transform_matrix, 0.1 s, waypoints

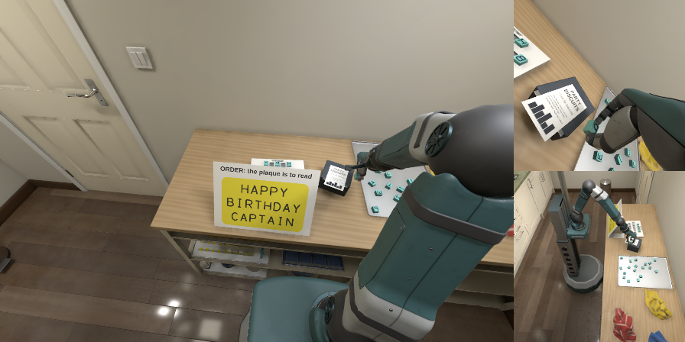R 549 -151 131, -3 -14 -99, 99 -12 -2, 9, tips 15 29 124, 15 63 125, 6 44 64. Base. Camera 16 182 747, 63 7 -77, 12 -99 0
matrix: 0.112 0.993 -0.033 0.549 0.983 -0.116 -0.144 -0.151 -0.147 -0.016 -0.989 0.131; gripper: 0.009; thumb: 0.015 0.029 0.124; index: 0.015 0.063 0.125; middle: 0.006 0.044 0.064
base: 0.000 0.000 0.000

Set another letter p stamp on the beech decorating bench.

matrix: 0.235 0.971 -0.049 0.467 0.971 -0.237 -0.025 -0.110 -0.036 -0.042 -0.998 0.106; gripper: 0.000; thumb: 0.016 0.038 0.122; index: 0.016 0.053 0.122; middle: 0.006 0.044 0.063
